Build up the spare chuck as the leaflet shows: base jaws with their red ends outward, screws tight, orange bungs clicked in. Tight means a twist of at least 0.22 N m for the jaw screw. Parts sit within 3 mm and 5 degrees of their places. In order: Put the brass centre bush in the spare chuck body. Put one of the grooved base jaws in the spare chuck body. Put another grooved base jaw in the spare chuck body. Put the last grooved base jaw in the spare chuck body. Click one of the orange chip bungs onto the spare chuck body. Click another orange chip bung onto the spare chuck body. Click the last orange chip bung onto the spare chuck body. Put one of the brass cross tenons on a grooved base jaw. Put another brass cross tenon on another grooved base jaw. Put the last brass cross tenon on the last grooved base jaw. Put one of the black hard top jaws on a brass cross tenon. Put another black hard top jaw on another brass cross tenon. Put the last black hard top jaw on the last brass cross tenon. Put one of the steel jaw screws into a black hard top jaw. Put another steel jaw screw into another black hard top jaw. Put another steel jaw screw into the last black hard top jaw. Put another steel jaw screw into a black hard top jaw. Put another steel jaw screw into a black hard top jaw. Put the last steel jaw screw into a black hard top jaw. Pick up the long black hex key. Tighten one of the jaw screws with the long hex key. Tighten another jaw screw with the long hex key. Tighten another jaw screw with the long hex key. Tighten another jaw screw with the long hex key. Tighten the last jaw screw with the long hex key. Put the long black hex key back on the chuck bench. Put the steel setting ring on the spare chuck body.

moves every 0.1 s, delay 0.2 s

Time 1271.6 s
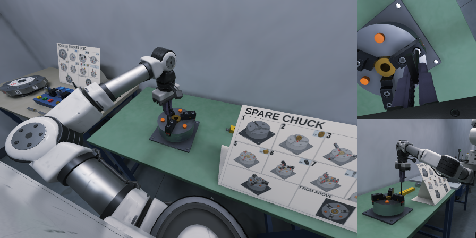C545 R489595349500600500426500432008e432556281

R498500501500560500500e500495497
R498500501500560500500e499500498
R498500501501560500500e499500498
R498500502501560500500e499500498
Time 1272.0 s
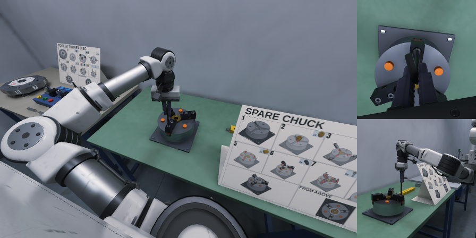C545 R488595349500600499401500511008e432555280

R499500502500559500500e499504501
R499500503500559500500e500500500
R500500503500560500500e500502501
R500500502500560499500e500497498
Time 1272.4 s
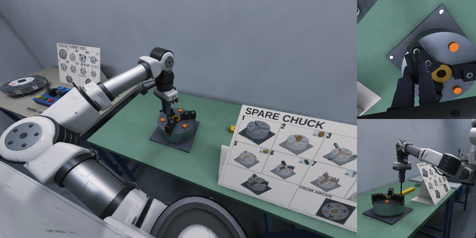C545 R488595349499600500442500582008e432555280

R501500502500560500500e500501501
R501500502500560500500e500504503
R502500502500560500500e501501502
R502500502500560499500e500503502
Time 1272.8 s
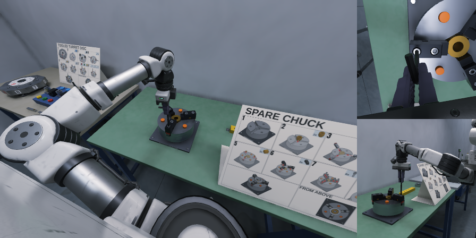C545 R487595350499600500524500597008e432555280

R502500501500560500500e501497500
R502500501500559500500e501501502
R502500500500553500500
R502500500500543500500e500505503
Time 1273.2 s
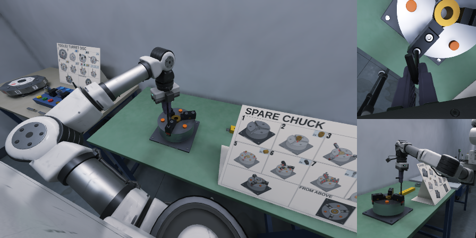C545 R488595351500600500589500546008e432556281

R501500500500526500500
hold
hold
hold
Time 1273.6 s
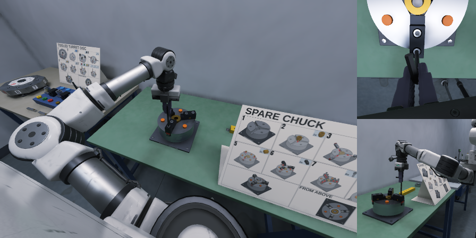C545 R489595351500600501599500487008e432557282

R500499500500497500500
R500497500500493500500
R500494500500487500500
R499493500500479500500e502487496
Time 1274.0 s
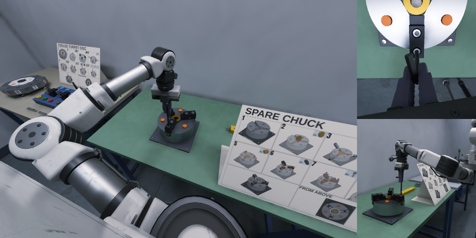C545 R489595351500600501599500488008e432557282

R499494500500463499500e503482493
R498497499500448500500
R498499499500441500500
R498500499500440500500e502488494
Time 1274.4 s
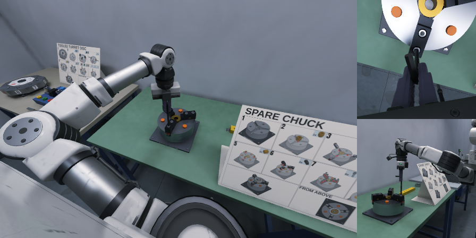C545 R488593351500600500596500528008e433552280

R498499498500440499500e500494495
R499500498500439499500e499500498
R499500498500439500500e499499498
R500500498500440500500e499501499
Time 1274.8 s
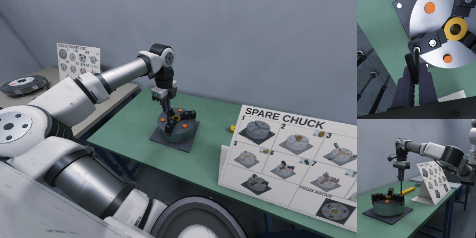C545 R487592350500600500541500591008e434547278

R500500498500440500500e500498498
R501500498500439500500e499504501
R501499498500439500500e500498499
R502500498500439500500e499501500
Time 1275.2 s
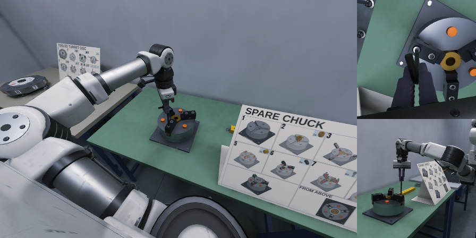C545 R487593349500600500457500590008e434546277

R502500498500439500500e501497499
R502500499500439500500e500502501
R502499500500439500500e501498500
R502500501500439500500e500502502
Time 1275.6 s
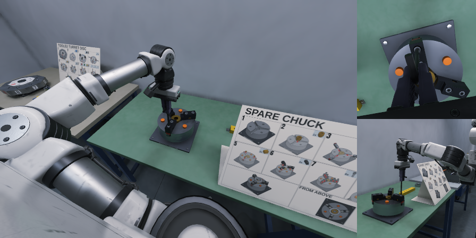C545 R488593348500600500403500526008e434546277

R502500501500439500500e502498501
R502500501500439500500e501501502
R502499501500440501500e500501502
R501499502500440500500e500502503
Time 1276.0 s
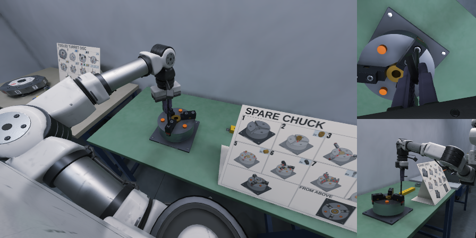C545 R489593349500600500418500443008e434546277

R501500502500439500500e501500502
R501501502500440500500e501500501
R500501502500446500500e502496500
R500501502500456500500e499504502
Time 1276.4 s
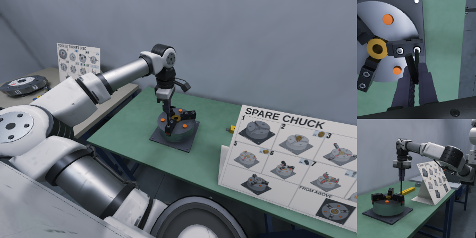C545 R490593349500600500490500400008e434547278

R499502501500473500500
R500503500e498507502
R500504500e499504501
R500504500e499504501
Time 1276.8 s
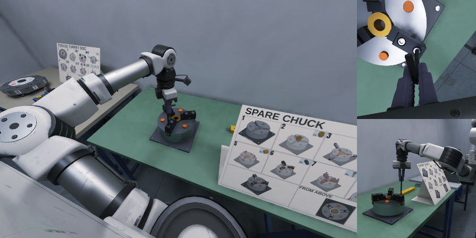C545 R489594350500600500542500409008e434548279

R500503500500500500500
hold
hold
hold
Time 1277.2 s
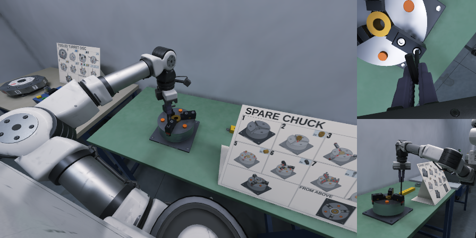C545 R490595350500600500542500409008e434549279

R500501499500516500500
R500501499500534500500
R500501498500548500500
R500501498500555500500
R499501498500559500500e498509502
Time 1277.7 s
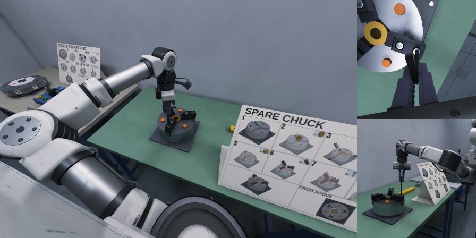C545 R490595350500600500512500401008e433551280

R499501498500560500500e498505500
R499500498500560500500e499497497
R498500499500560500500e499499498
R498500499500560500500e499500498
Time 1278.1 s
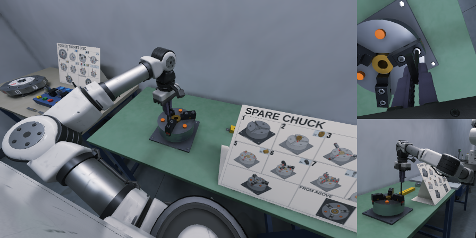C545 R489595349500600500434500424008e432555281

R498500500500560500500e499500498
R498500500500560500500
R498500501500560500500e499500498
R498500501500560500500
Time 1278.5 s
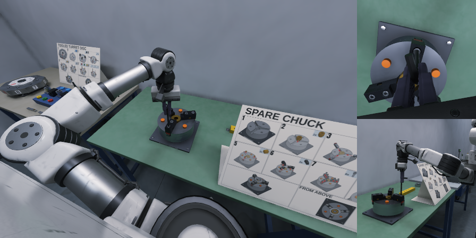C545 R488595348500600499400500500008e432555280

R498500502500559500500e500496498
R498500502500560500500e500500500
R499500502500560500500e500497499
R500500502500560500500e500500500
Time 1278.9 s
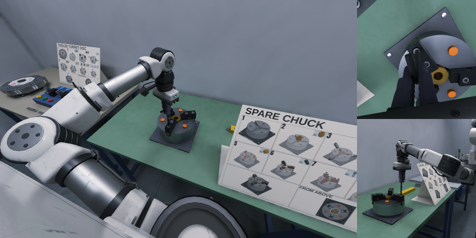C545 R488595349499600499434500575008e432556280

R500500502500560500500e500501501
R500500502500560500500e501500501
R501500502500560500500
R501500502500559500500e501499501
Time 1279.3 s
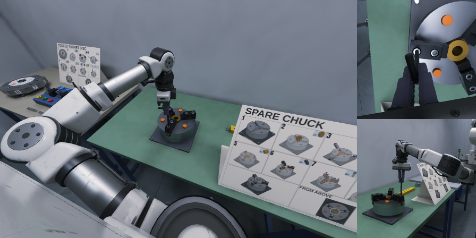C545 R487595350499600500514500599008e432556280

R502500502500560500500e501499502
R502500502500560500500e501498501
R502500501500559500500e502498502
R502500501500552500500
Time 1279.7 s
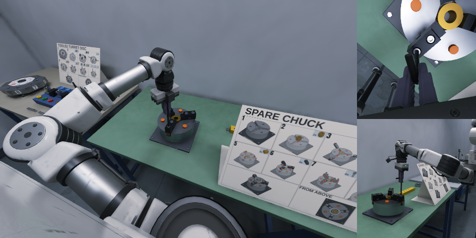C545 R488596351500600501584500555008e432556281

R502500500500543500500
R501500500500526500500
R500500500500510500500
R500500500
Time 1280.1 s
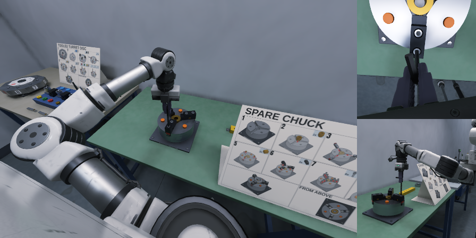C545 R489596351500600500599500489008e432557282

R500500500500500500500
hold
R500499500500497500500
R500498500500493500500
R499495500500487500500
R499493500500479500500
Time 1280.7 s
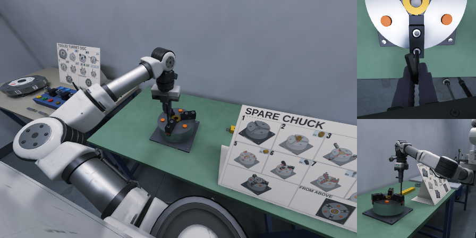C545 R489596351500600500599500487008e432558283

R499494500500463500500e502483493
R498497499500448500500e503479491
R498498499501441500500
R498499499501440500500
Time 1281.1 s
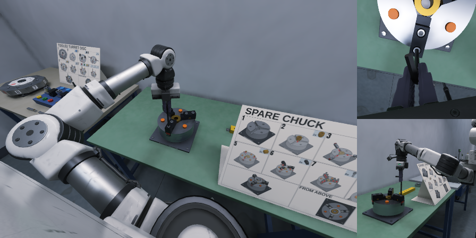C545 R488593351500600500598500519008e433554281

R499500498500440499500e501489493
R499500498500439499500e500495496
R500500498500439500500e498503499
R500499497500439500500e500499498
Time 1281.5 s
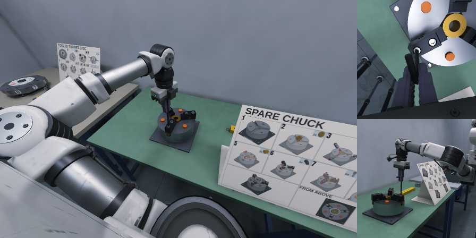C545 R487593350500600500551500586008e434547278

R500500497500440500500e499502499
R500500498500440500500e500497498
R501500499500439500500e499501500
R502499499500439500500e500500500
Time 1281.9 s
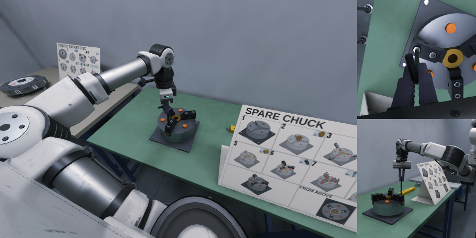C545 R487593349500600500467500594008e434546277

R502500498501439500500e499503501
R502500499501439500500e500500500
R502500500500439500500e500500501
R502500500500439500500e502497501
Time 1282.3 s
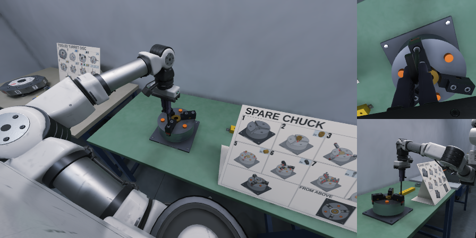C545 R488593349500600500407500536008e433547277

R503500500500439500500e501499501
R502500501500440500500e501501502
R502499502500440500500e501501502
R501499502500439500500e501501502
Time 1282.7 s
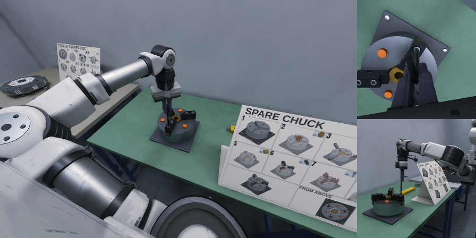C545 R489593349500600500412500452008e434546277

R501500502500439500500e501498501
R501500502500440500500e500500501
R500501502500446500500e500501501
R500502502500456500500
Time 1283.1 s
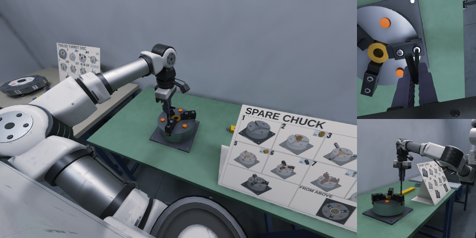C545 R489593349500600500480500402008e434546278

R500502501500474500500
R500502500500490500500
R500504500500498500500
R500505500
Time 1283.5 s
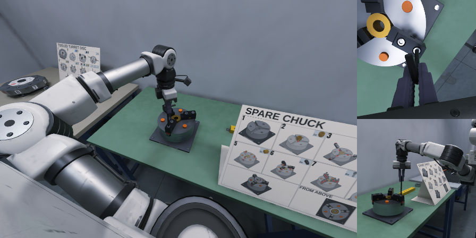C545 R490594350500600500540500408008e435545278

R500503500
hold
hold
R500500499500516500500
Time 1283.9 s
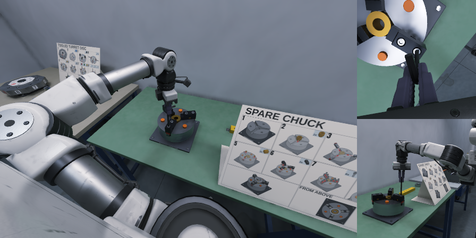C545 R490595350500600500542500409008e435545278

R500501498500534500500e495515504
R500501498500548500500
R500501498500555500500
R499501498500559500500
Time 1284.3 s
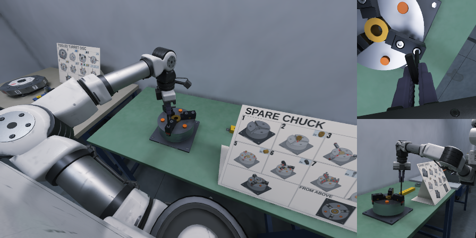C545 R490595350500600500520500402008e434548279

R499501498500560500500e497511502
R498501499500560500500e498505500
R498500499500560500500e499503500
R498500499500560500500e499500498
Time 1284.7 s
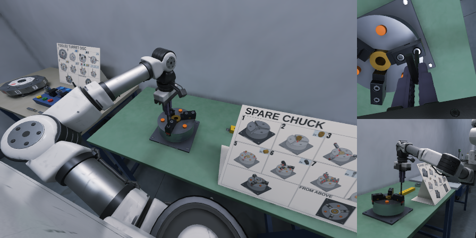C545 R489595349500600500443500418008e432555281

R498500500500560500500
R498500500500560500500e500497498
R498500501500560500500
R498500501500559500500e500497498
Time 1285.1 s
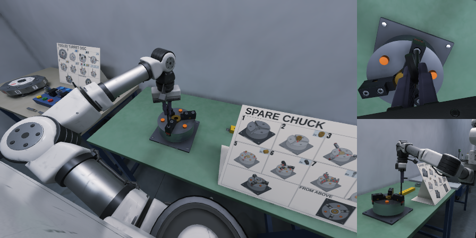C545 R489596348500600499401500489008e432556280

R498500502500559500500e499500499
R498500502500560500500e500499499
R499500502501560500500e500499499
R499500502500560500500e500502501
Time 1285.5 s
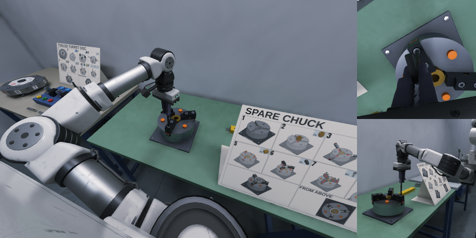C545 R488596349499600499426500568008e432555280

R500500503500560500500e501498501
R501500503500560500500
R501500502500560500500e501497500
R501500502500560500500e501499501
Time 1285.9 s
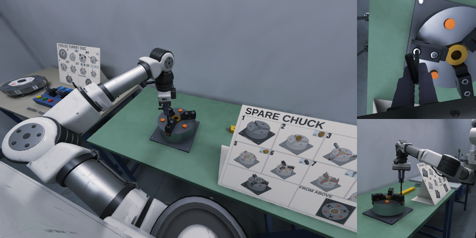C545 R487596350500600500503500600008e432556280

R502500502500560500500e500502501
R502500501500560500500e501499501
R502500501500558500500
R502500500500552500500e500503502
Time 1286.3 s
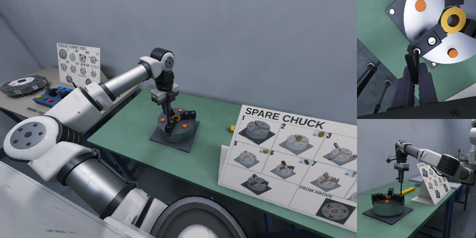C545 R488596351500600500577500563008e432556281

R502500500500544500500e501497500
R501500500500526500500
R500500500500510500500
R500500500
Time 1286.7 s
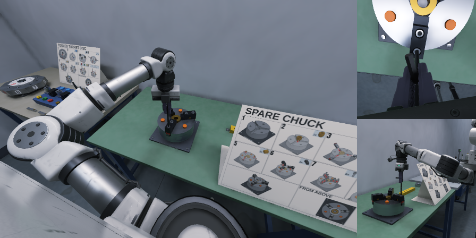C545 R489596351500600500600500494008e432556281

hold
hold
R500499500500497500500
R500498500500493500500
R500494500500487500500
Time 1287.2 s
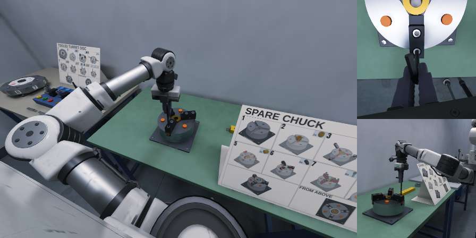C545 R489596351500600500599500486008e432556281

R499492500500479500500e503487496
R498494500500463500500e503482493
R498497499500448499500e503480491
R498499499500441499500
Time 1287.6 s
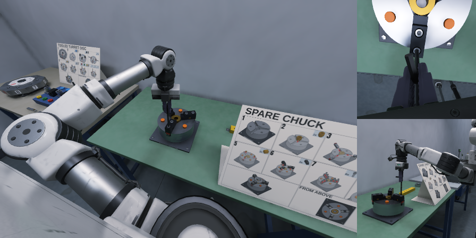C545 R489594351500600500600500504008e433553281

R498500498500440500500e501493495
R499500498500440500500e500497497
R499500498500439500500e499502499
R499499498500439500500e499502500
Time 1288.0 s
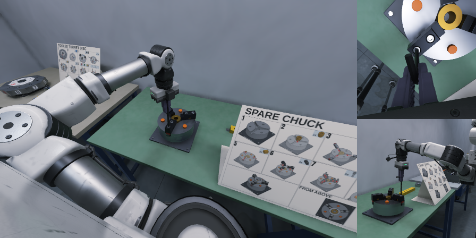C545 R488593350500600500568500573008e434546278

R500500498500439500500e499503500
R500500498500440500500e499500499
R501500498500439500500e499499498
R501499498501439500500e500499499
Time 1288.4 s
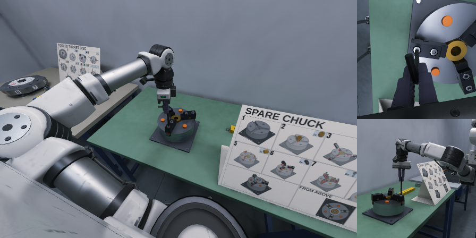C545 R487593349500600500488500599008e434547277

R502500498501439500500e500499499
R502500499500440500500e499503501
R502500499500439500500e501499501
R502500500500439500500e501501502
